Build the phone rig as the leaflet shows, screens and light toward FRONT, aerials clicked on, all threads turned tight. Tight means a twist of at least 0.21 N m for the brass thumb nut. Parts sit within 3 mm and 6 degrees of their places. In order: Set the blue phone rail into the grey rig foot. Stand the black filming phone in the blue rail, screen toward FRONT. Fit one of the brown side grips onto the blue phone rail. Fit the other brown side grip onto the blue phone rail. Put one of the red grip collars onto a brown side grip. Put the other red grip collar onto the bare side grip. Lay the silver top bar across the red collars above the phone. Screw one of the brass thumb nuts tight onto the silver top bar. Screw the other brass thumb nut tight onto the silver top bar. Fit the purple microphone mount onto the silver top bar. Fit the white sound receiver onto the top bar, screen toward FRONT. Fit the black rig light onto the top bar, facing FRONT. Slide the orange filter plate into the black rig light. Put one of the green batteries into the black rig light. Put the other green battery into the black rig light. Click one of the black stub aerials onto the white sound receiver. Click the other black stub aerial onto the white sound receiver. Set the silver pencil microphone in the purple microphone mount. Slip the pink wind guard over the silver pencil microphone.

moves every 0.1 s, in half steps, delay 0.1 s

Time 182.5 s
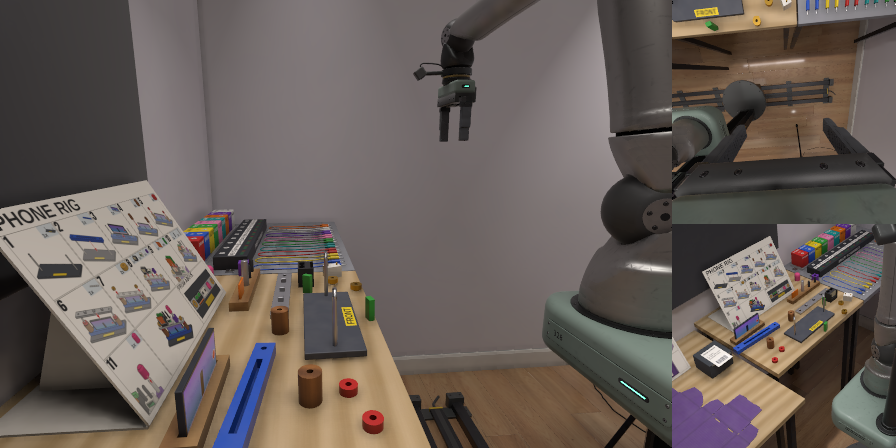C511 R573495480500600500491500600110e604428395

hold
B500495500
B500484500
B500469500
B500456500
B500447501
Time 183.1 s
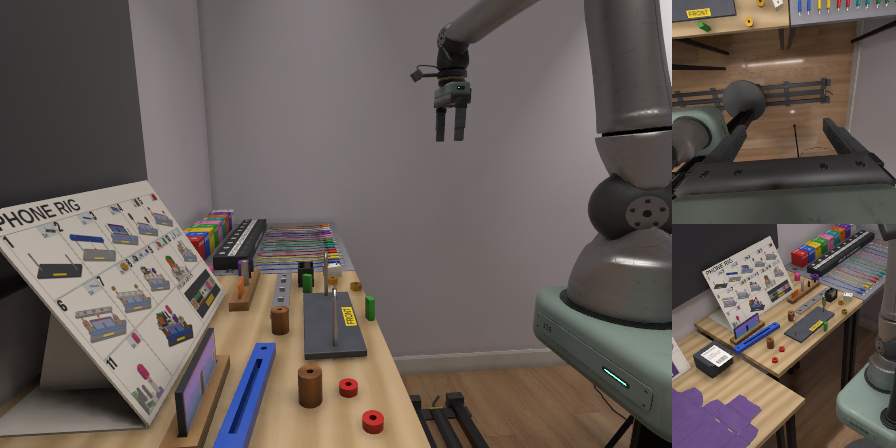C511 R572494489500600500491500600110e604428402

B500445501
B499447500
B499455500
B500467500
B500482500
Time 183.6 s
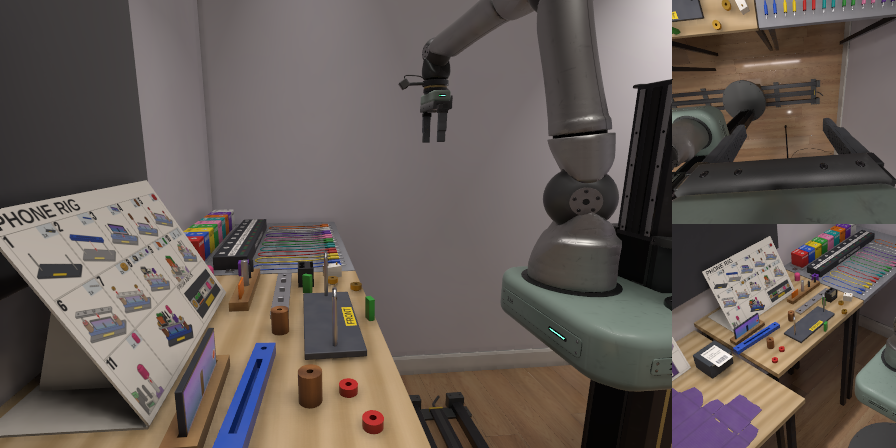C511 R569495518500600500491500600110e601428431

hold
hold
hold
hold
hold
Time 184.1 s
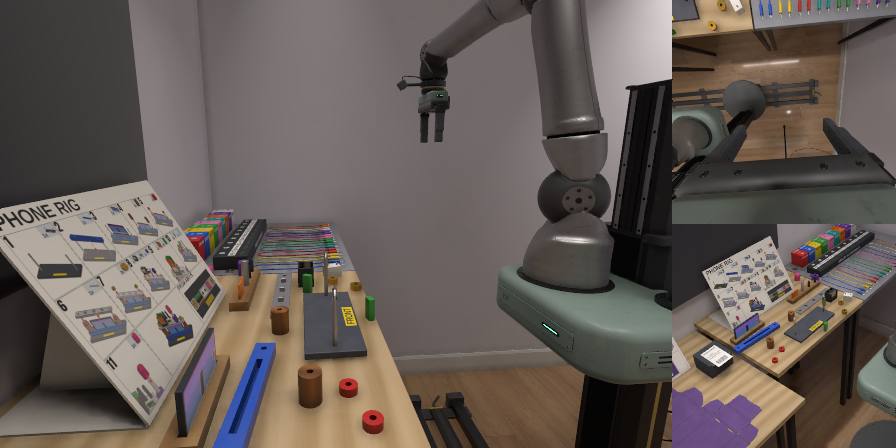C511 R569495520500600500491500600110e601428435

R498498496500494500500
R495496490500486500500
R482500468500476500500
R467506447500468500491
R455514428500468500500
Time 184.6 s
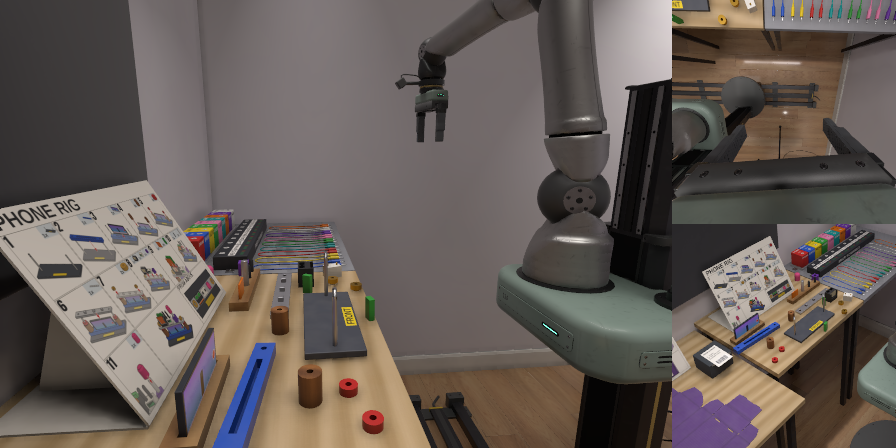C511 R566495515500600500477500597110e604427434

R448520416500472500490
R447522411500476500500
R446526412500478500492
R448528413500480500500
R448528413499482502493
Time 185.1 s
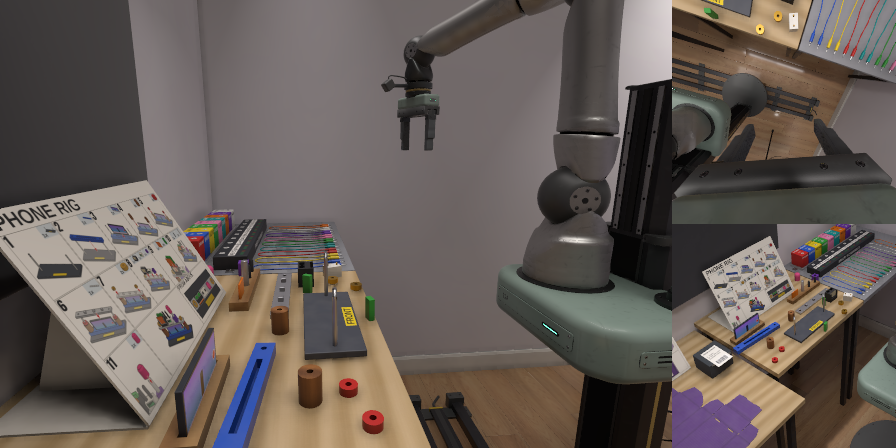C511 R552501491500600501453500588084e615426428

R448528413497482501500
R448528413498482499493
R448530413500484500500
R448530413499484502494
R448530413499484502500
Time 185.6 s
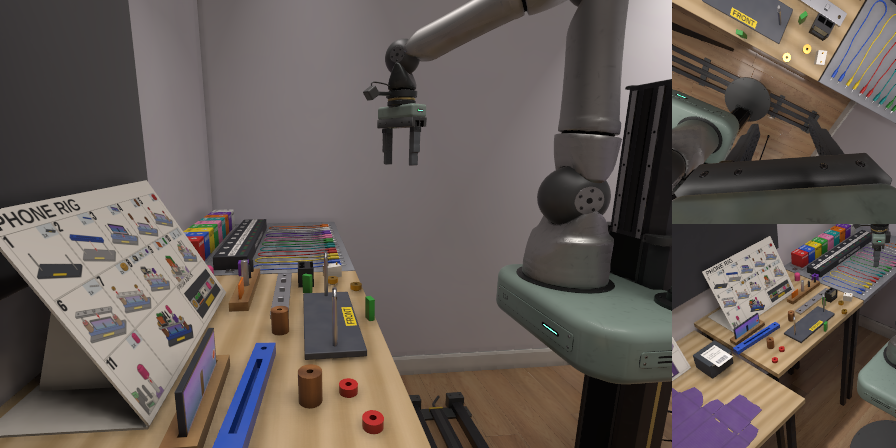C511 R538509467500600500439500579064e616426427

R448530413500484500493
R448530416500486500500
R448532416497486501494
R448532413499484502500
R448532413500484500495
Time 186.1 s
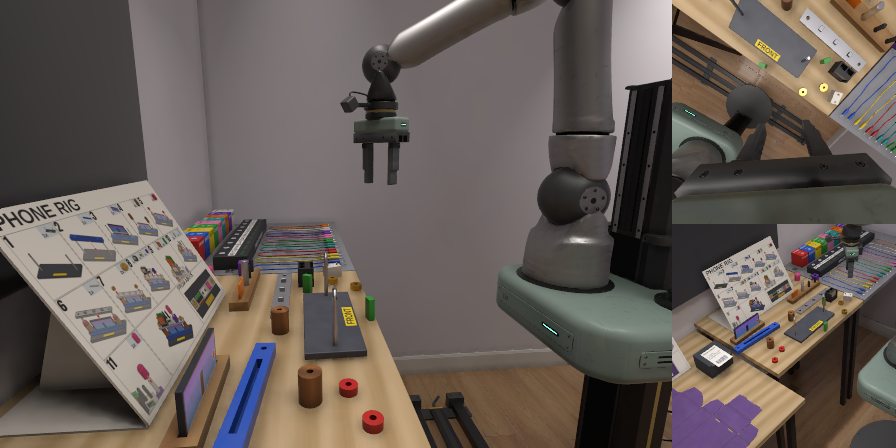C511 R524518443500600500428500569051e607426425

R450534414500486500500
R448534416499486502500
R450532414499484502500
R447534415500484500500
R448536416500486500500
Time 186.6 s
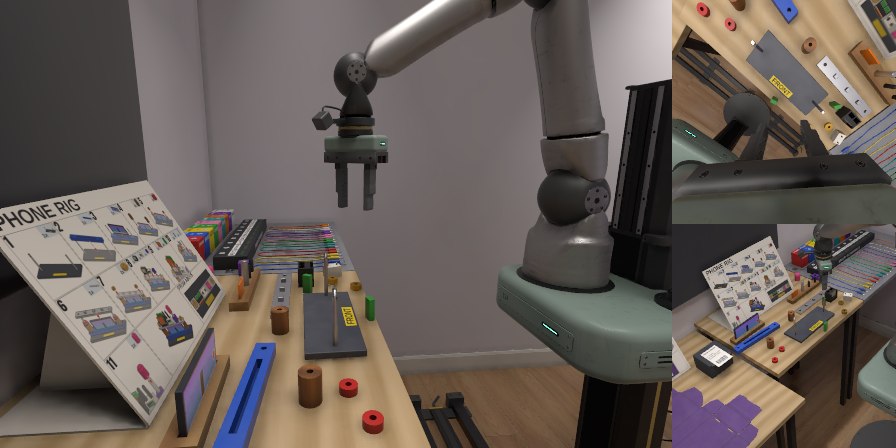C511 R509527418500600500418500558046e592428421

R448536416499486502500
R451536416499484502500
R450536414497482501500
R448538416500482500500
R450538417500484500500
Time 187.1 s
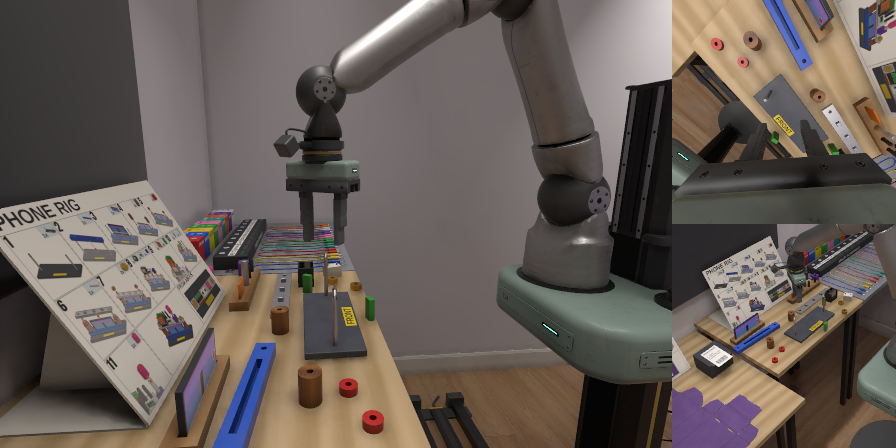C511 R495537394500600500410500544046e575435412

R450540417499482502500
R450540417499480502500
R450542417500480500500
R451544420499478502500
R451548423499474502500
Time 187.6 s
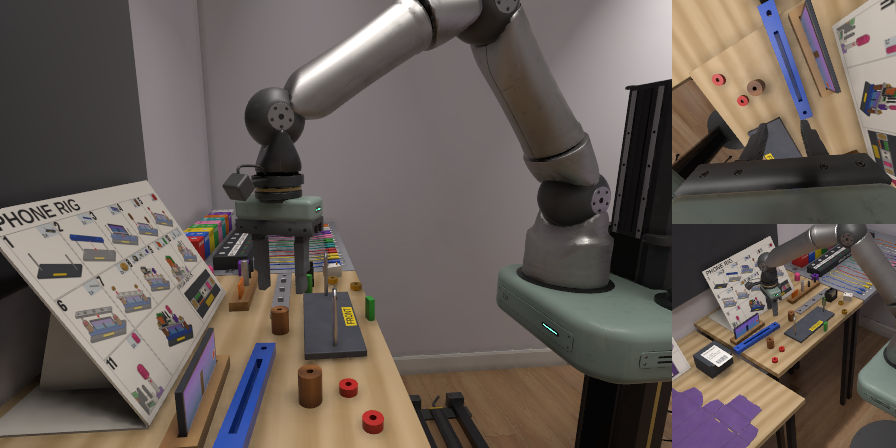C511 R481549371501600500404500527046e558447401

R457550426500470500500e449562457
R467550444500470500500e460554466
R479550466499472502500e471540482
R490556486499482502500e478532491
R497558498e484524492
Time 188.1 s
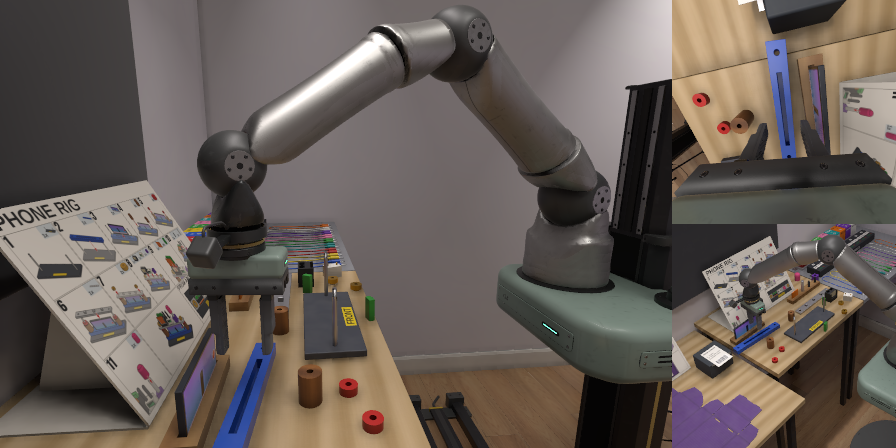C511 R472563356500600500400500501046e545462392

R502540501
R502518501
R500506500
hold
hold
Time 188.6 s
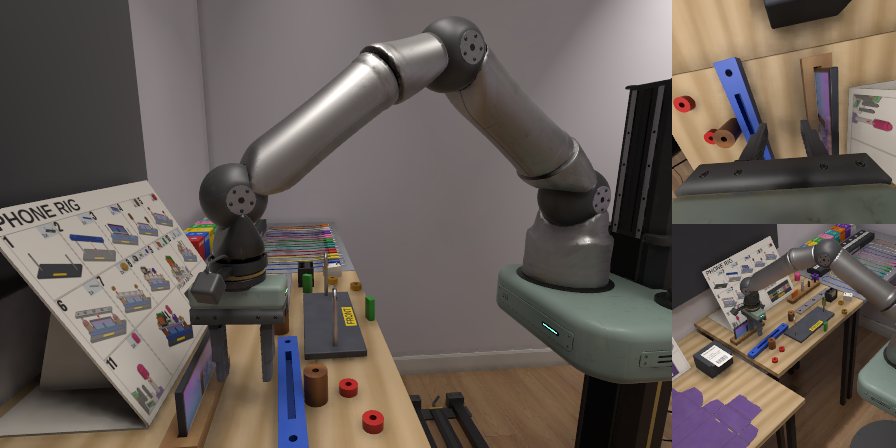C511 R472571356500600500400500500046e542466391

hold
R506492501496496500500
R516484505491492499496
R539478517486488500500
R558480524484486499500
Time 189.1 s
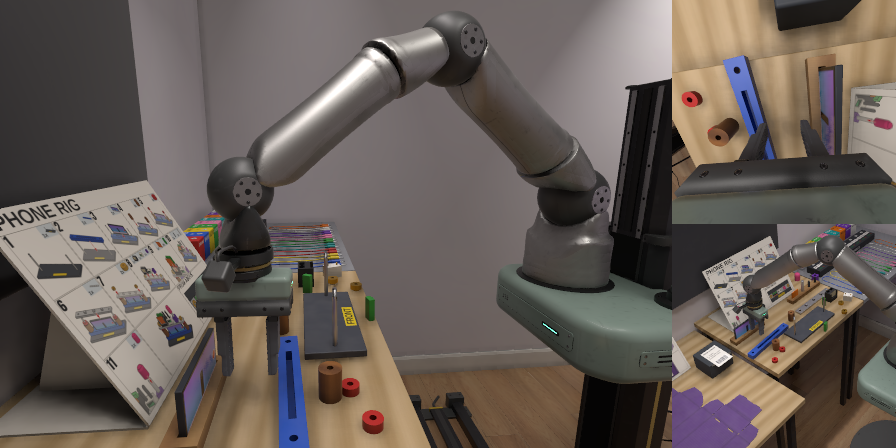C511 R475568357500600495400500496042e543464393

R556488523482486498500
R540500515485486498500
R521504508491492499500
R506504501496496500500
hold
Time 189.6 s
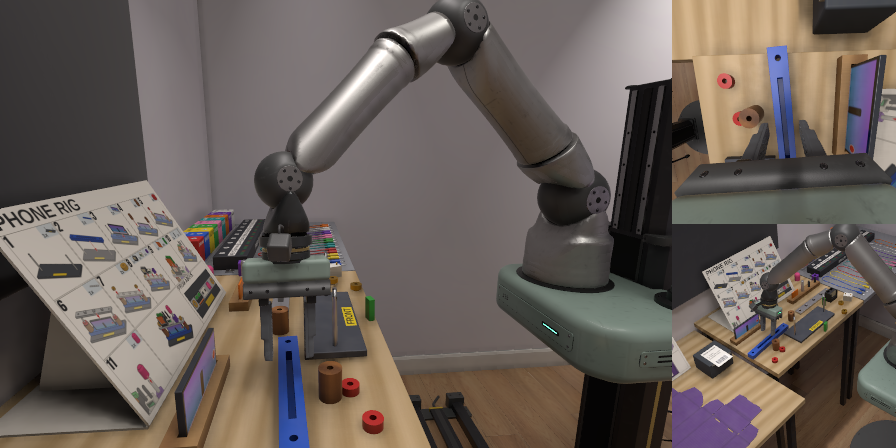C511 R486567361502599483401499485042e548454405

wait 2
R500500500
R500502500
R500514500501500498500
R500528500
R500540500
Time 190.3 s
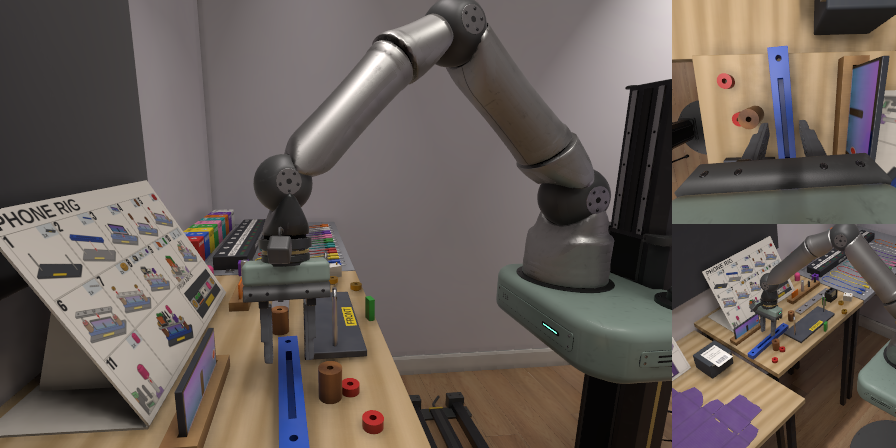C511 R486568361503598483401500484042e547455405

R502546501
R500540500
R500528500
R500514500
hold
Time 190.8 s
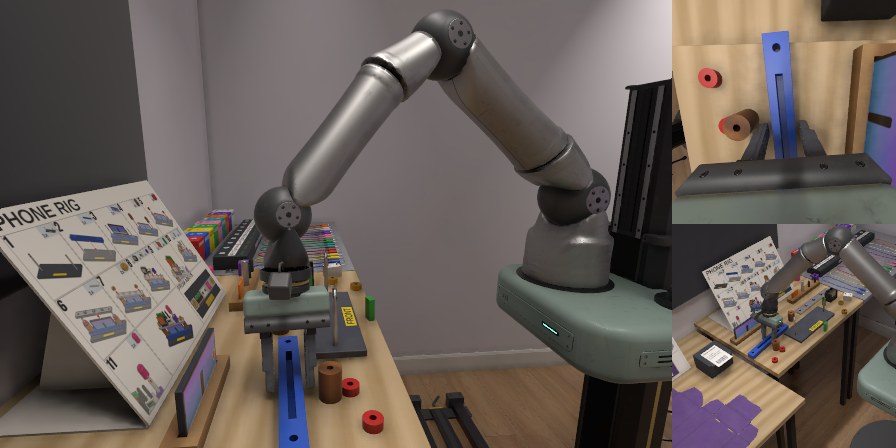C511 R486579361503598483401500484042e543460404

hold
R500500500500500500460
R500500500500500500460
R500500500500500500463
hold
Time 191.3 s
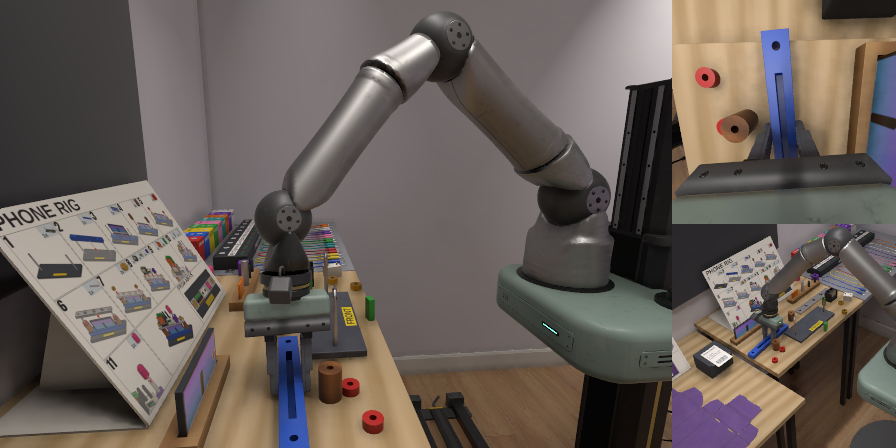C511 R486579361503598483401500484031e542460404

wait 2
R500480500
R500456504
R504432517500502500500
R507416530
R513412548500502500500
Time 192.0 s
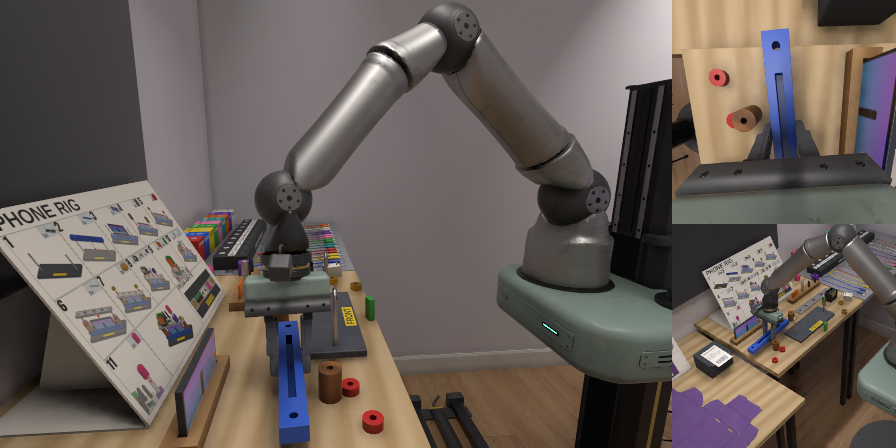C511 R486571363503599483401500485032e546455406

R517420564
R521434576501502498500
R523446585
R523458592500502500500
R523468596
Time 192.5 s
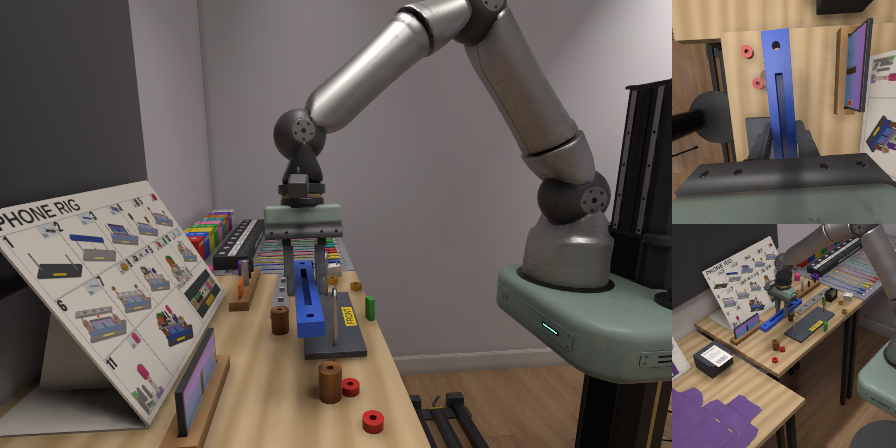C511 R491550381503599483401501487032e560442417

R524478597500502500500
R525488596501504498500
R523502585
R517512567500502500500
R509512539500502500500
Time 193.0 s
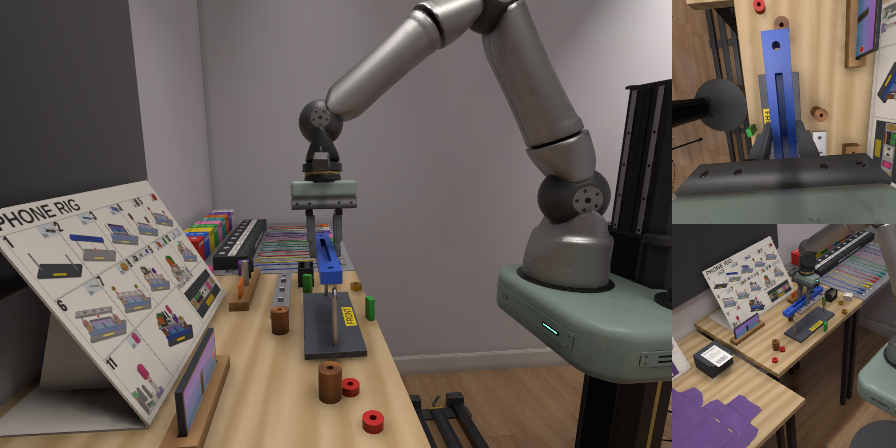C511 R497546407502599483401501489032e570436427

R503510514
R499506502
hold
hold
hold
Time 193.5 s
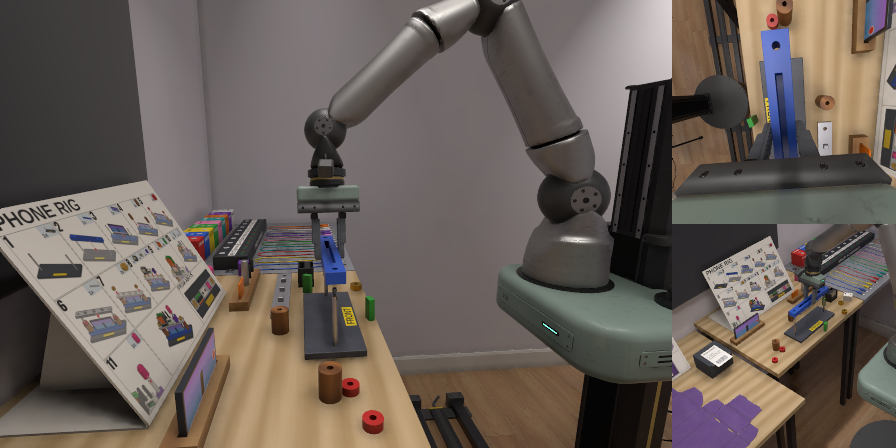C511 R499548413502599483401501490032e570436428

hold
R501508498
R501516498499502502500e494504494
R500516500
R500512500500500500500
R500516500
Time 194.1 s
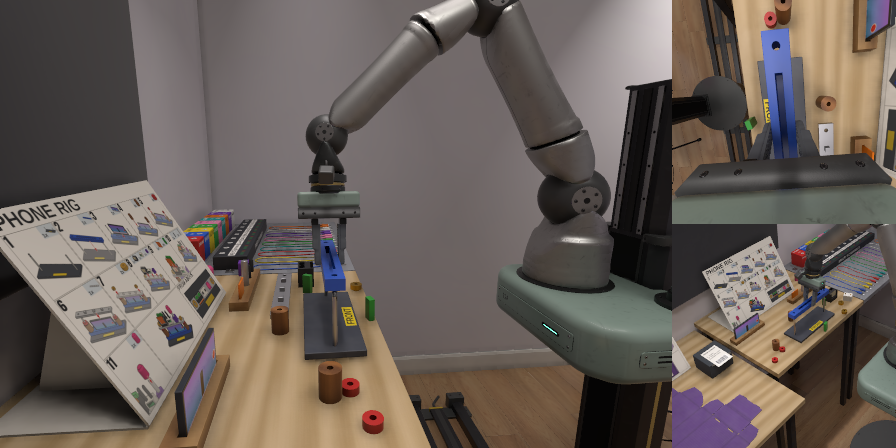C511 R499551412501598483400500491032e569437428

R500520500
R500520500
R500516500
R500510500
hold
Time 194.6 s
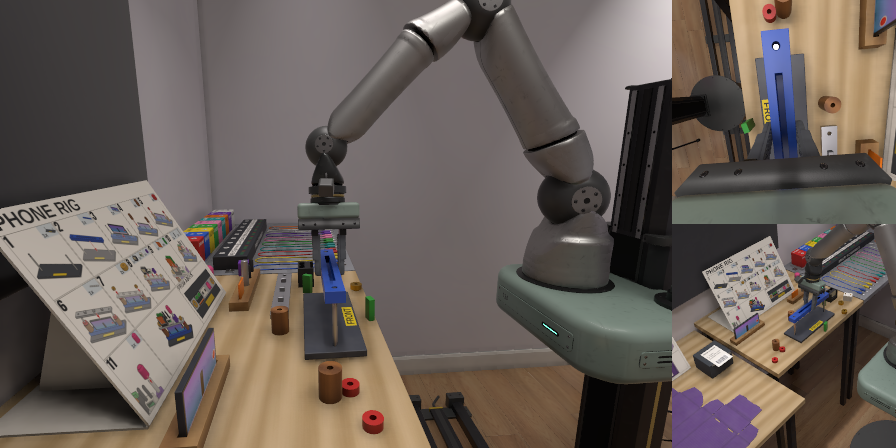C511 R499556412502598483400500491032e566439428

hold
hold
R500516500
R500534500
R500546500
R502550501
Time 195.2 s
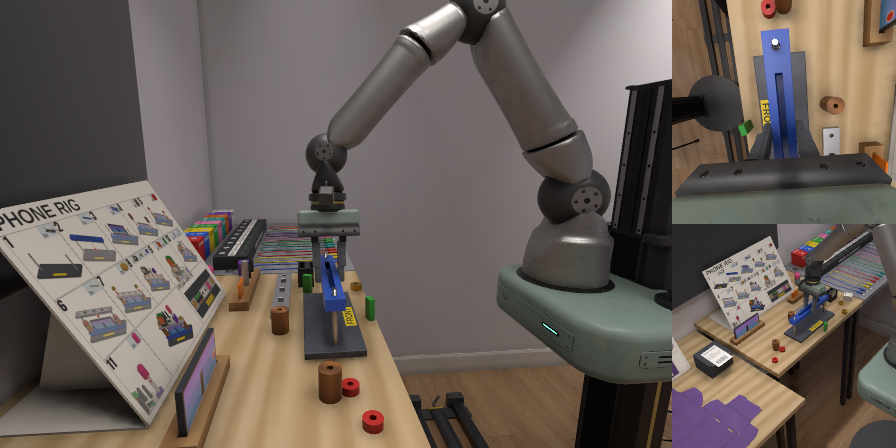C511 R498560412502598483400500491032e563440428

R502554501
R500552500
R500540500
R500528500
hold
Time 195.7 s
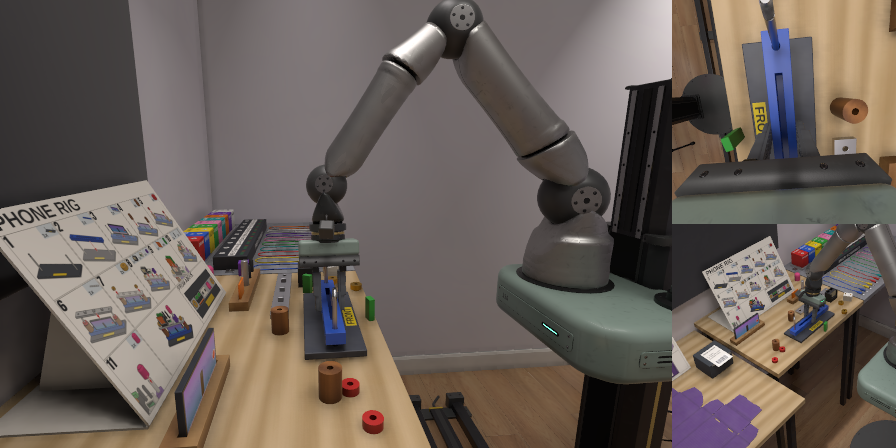C511 R499574412502598483400500491032e555446430

R500502500
hold
hold
R500500500500500500510
R500500500500500500508
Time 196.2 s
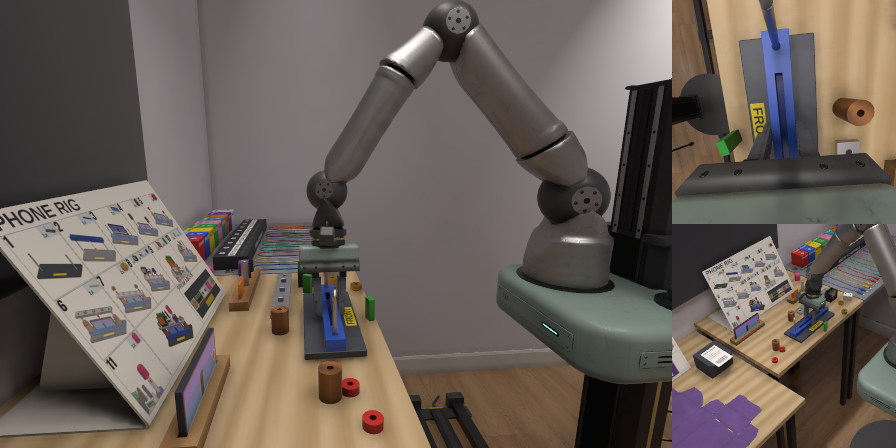C511 R499576412502598483400500491037e554447430

hold
hold
R500490500
R500472500
R495460492
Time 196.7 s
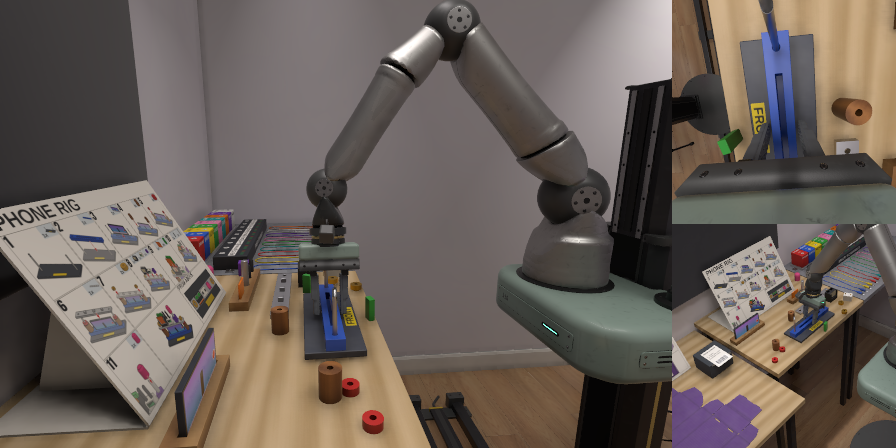C511 R499574412502598483400500491040e554447430

R484458481504500500500
R470464460507500500494
R455466437507500500500
R444470423506500501494
R441474416506500501500
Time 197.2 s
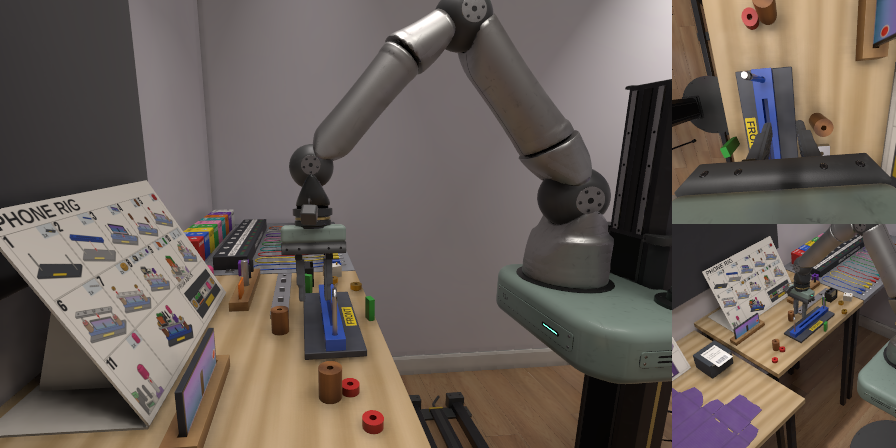C511 R491563401502599487400500491028e557445423

R440480415504500500495
R438482414504500500500
R440484415504502500500
R440486415504500500500
R439490417506500501500e464552440
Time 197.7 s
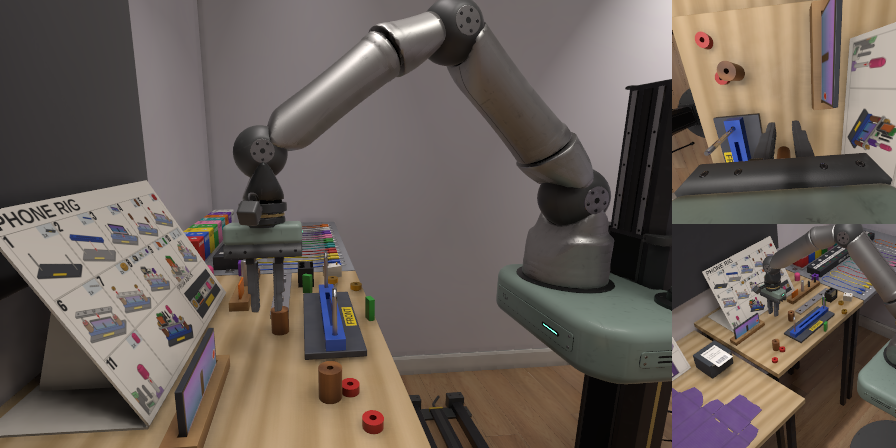C511 R474558377501600492400501491023e548453409

R438494414506500501500
R443500417506500501500
R450508433506502501500
R466510456
R483510478503500502500
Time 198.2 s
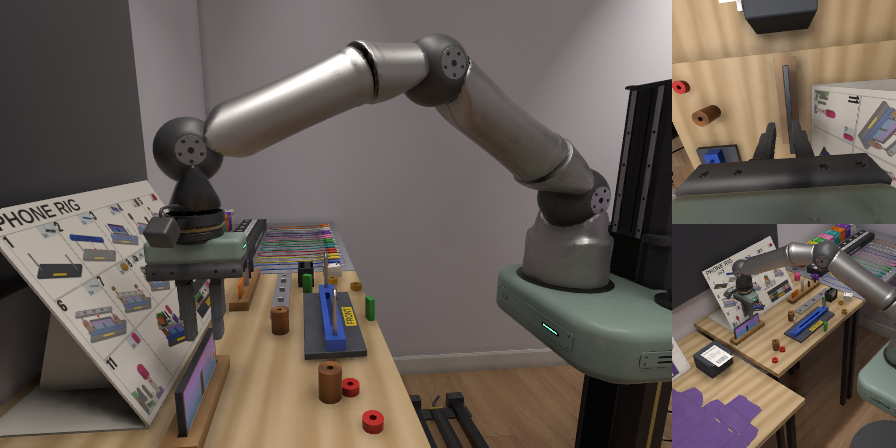C511 R459558356501600498400501492023e538471394

R493506496
hold
hold
R500500500
hold
hold
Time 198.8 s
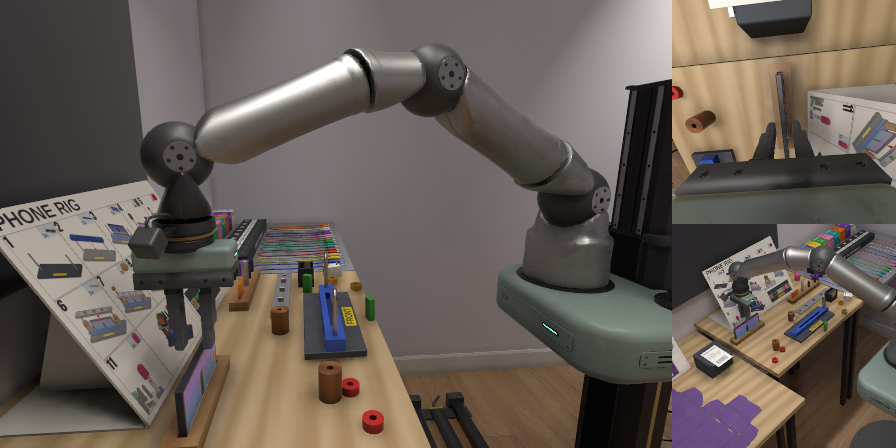C511 R458559355500600500400500492023e536475391

R502512501
R502524501
R500534500
R500538500
R500532500
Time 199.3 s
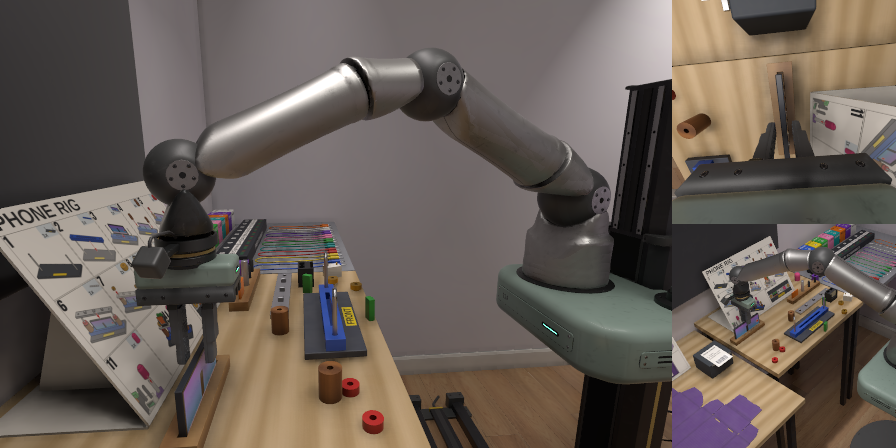C511 R458565355500600500400500492023e536476391

R500522500
R500512500
hold
hold
R500500500500498500494
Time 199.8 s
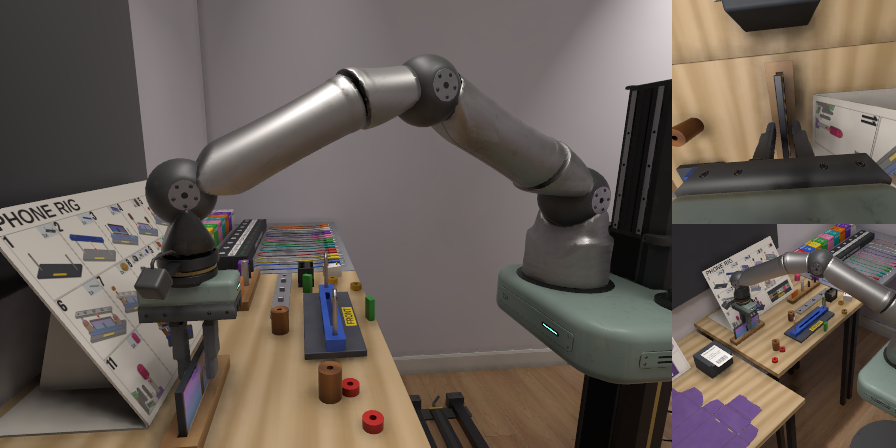C511 R458569355500600500400500492023e535478391

hold
R500500500500500500494
hold
R500498500500500500497
hold
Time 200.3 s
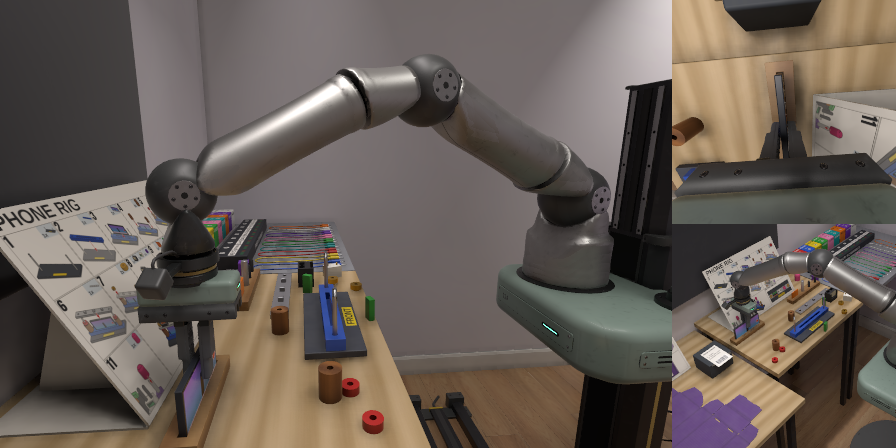C511 R458569355500600500400500491008e535478391

R500500500500500500497
hold
hold
R500500500500500500504
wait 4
R500482500
R501464503
R510458514
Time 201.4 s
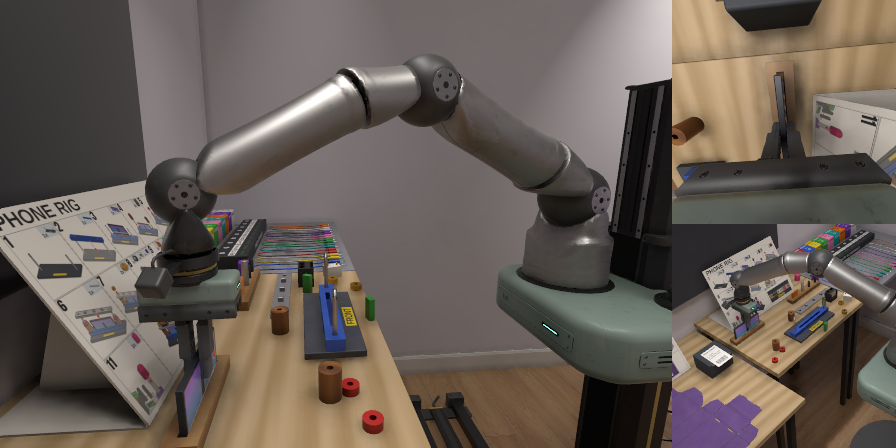C511 R458568355500600500400500491008e535478391

R521462530
R537466554
R552474572
R560480582
R561482583
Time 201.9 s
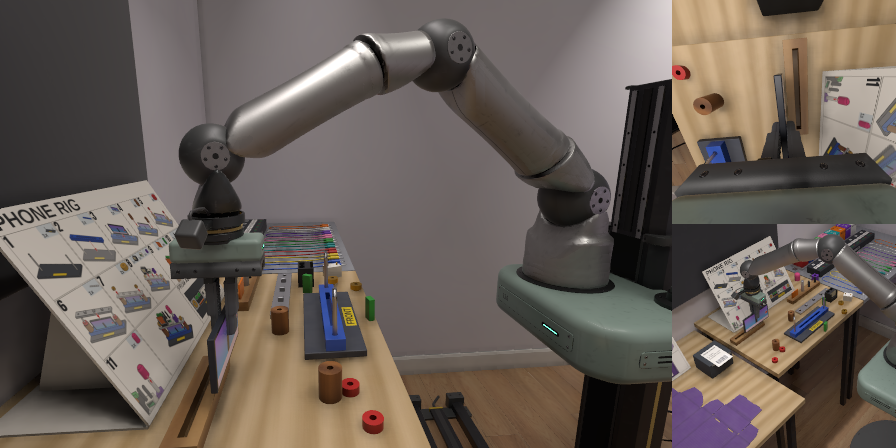C511 R466558366500600500400500491008e542463398

R562486586
R562490586
R560492585
R560494585
R560500585e545464530
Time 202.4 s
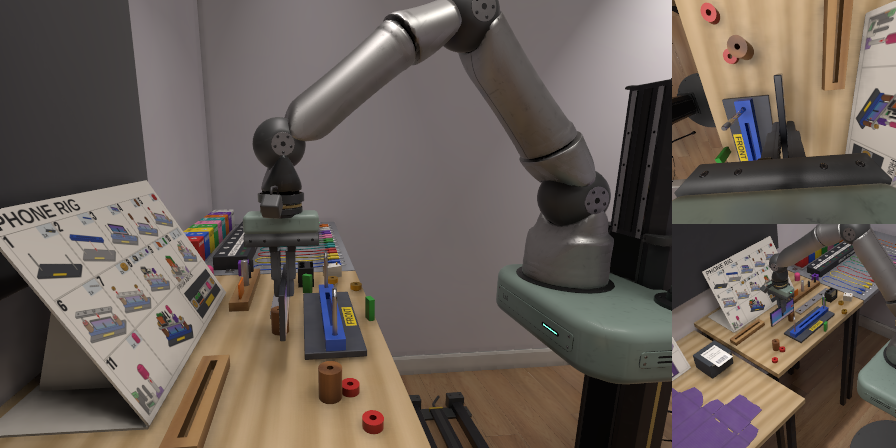C511 R483555390500600499400500491008e555446411

R560504582
R552508572
R541514559501498498500
R525514532
R509510512
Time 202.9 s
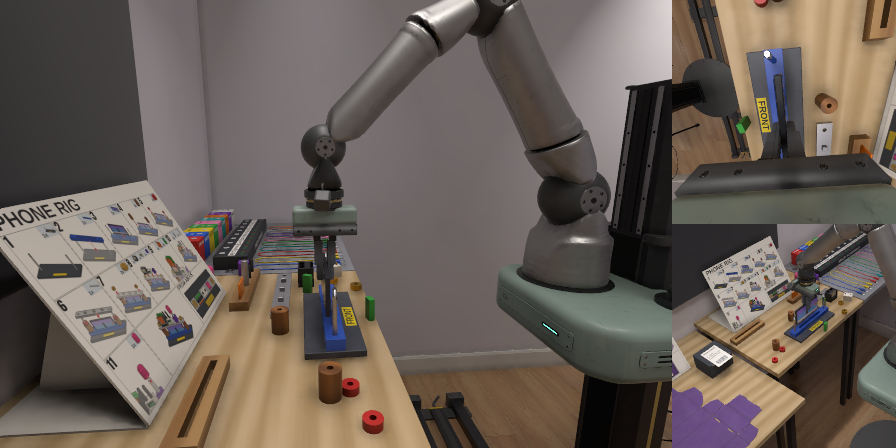C511 R497557411500600500400500490008e565439419

hold
hold
hold
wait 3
R499500497
hold
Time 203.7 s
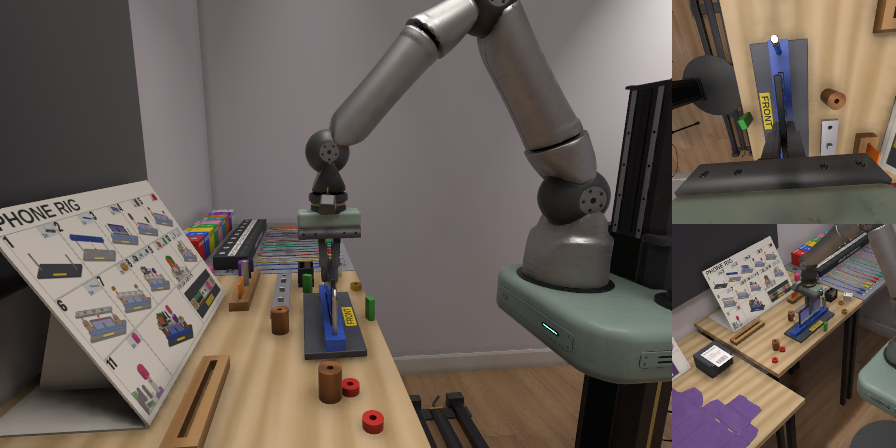C511 R499559413501600500401501490008e565439420

hold
hold
R500506500
R502512501501502503500
R502514501
R500510500
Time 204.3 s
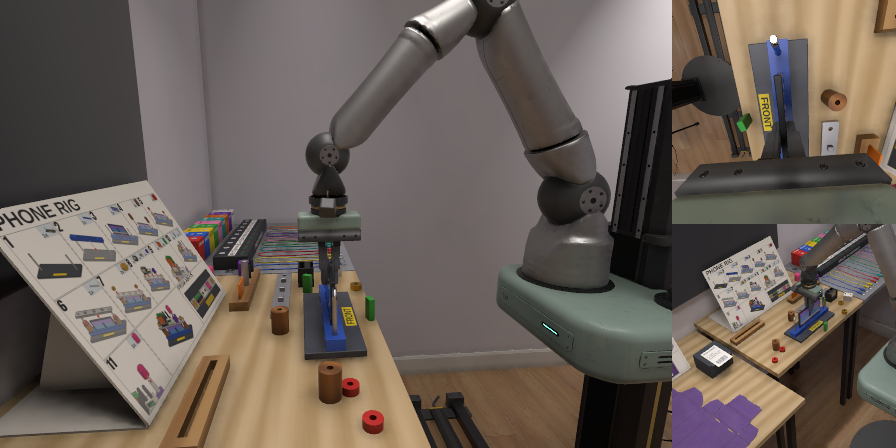C511 R498560413500600500400500491008e564440420

R497508501
R500508500
hold
hold
hold
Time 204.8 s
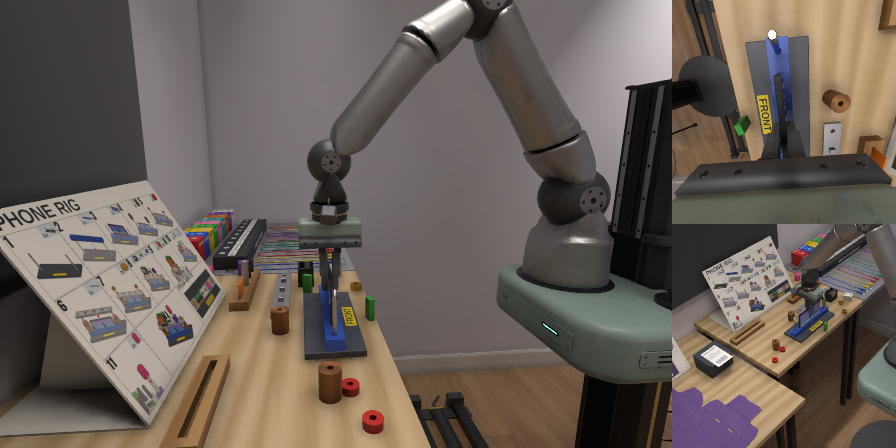C511 R499563413499600500400499491008e563440419

R500506500
R500512500
R500512500
R500510500
hold
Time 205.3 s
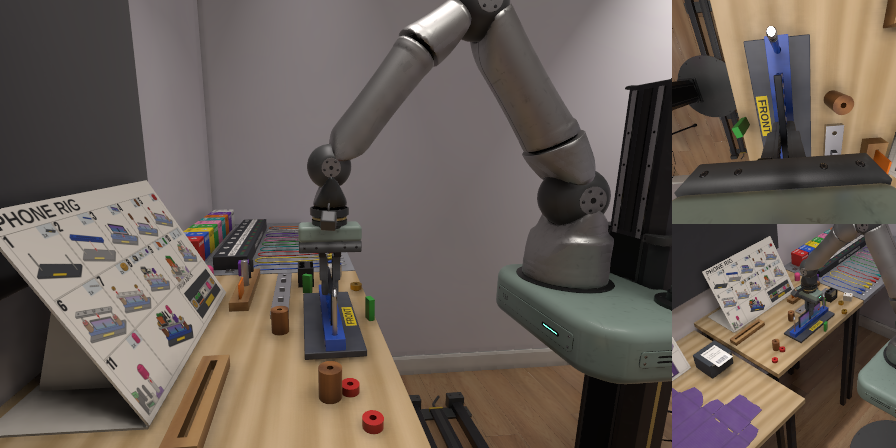C511 R499565413499600500400499491008e562441419

hold
hold
R500500500500500500510
R500500500500500500508
hold
hold
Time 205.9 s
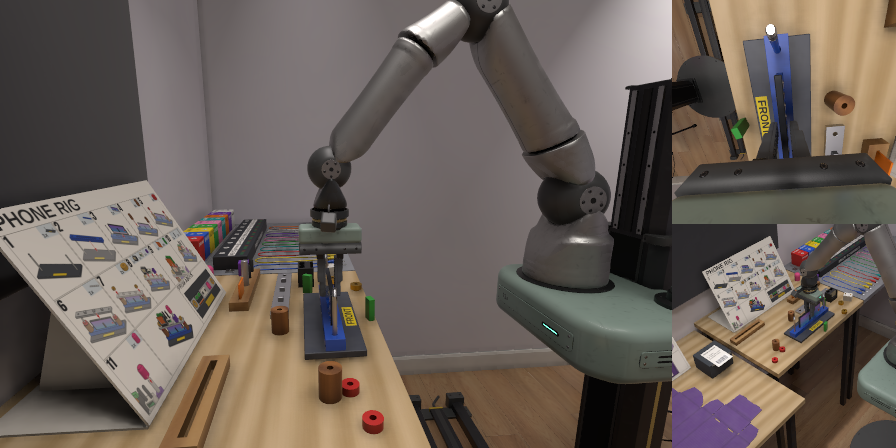C511 R499566413499600500400499491016e561441419

R500490500
R500472500
R497458501
R494452499
R476462492500500500521
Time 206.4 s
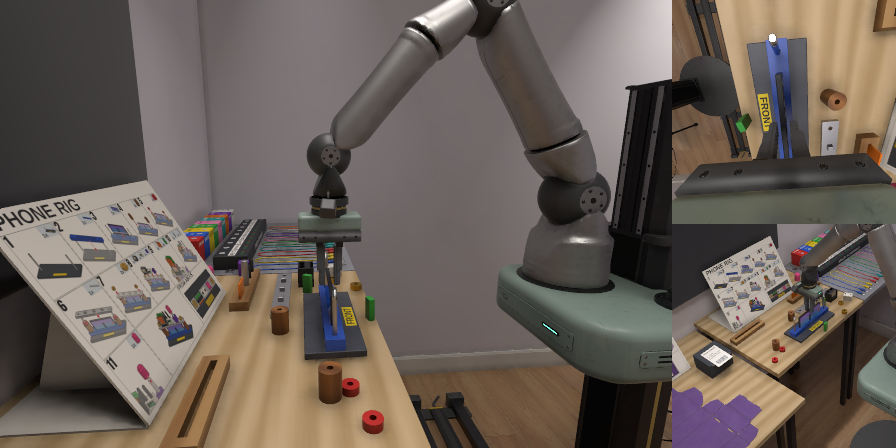C511 R498559413499600500400499491016e564439420

R449480483
R427504478499500497528
R417524474
R425542477
R448552484
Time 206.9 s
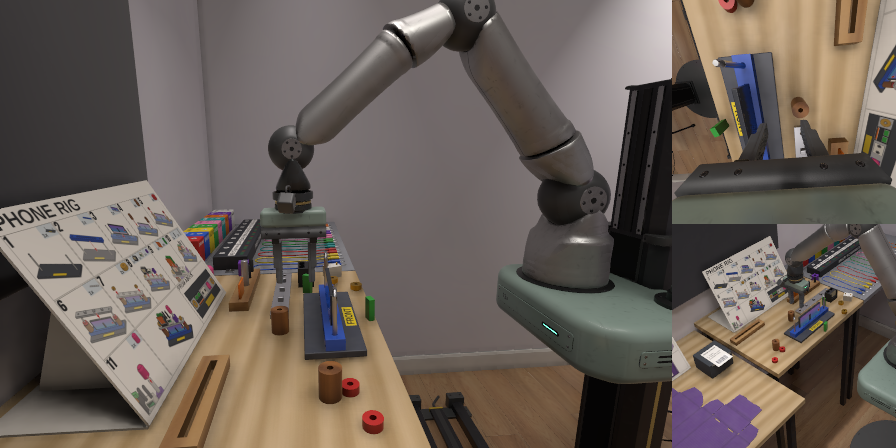C511 R481558407501600500400501491046e556445418

R472546492501500503500
R488528497
R497510498
R500502500
hold
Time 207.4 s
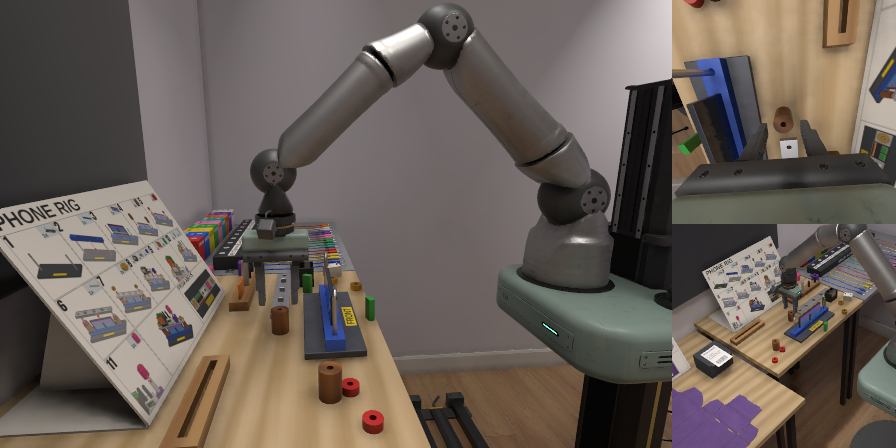C511 R476567405500600500400500491046e547453416

hold
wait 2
R502520501
R502540501498500499500
R500544500
R500536500
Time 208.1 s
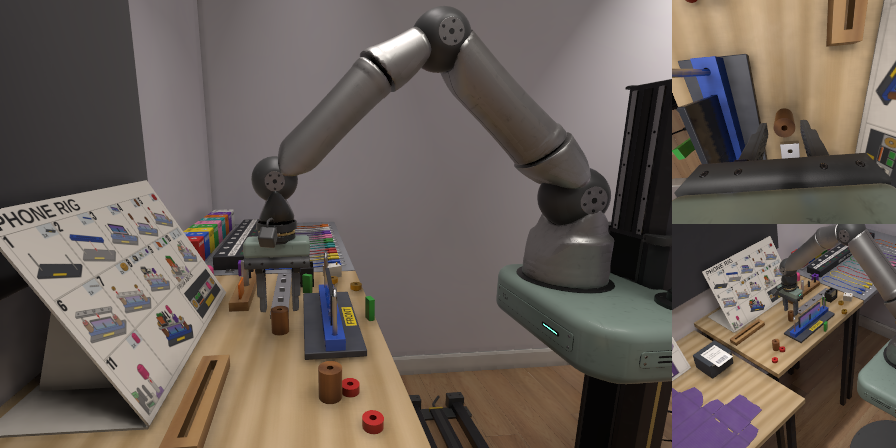C511 R476571405500600500400500491046e545455416

R502522501
hold
hold
R500500500500500500460
R500500500500500500460
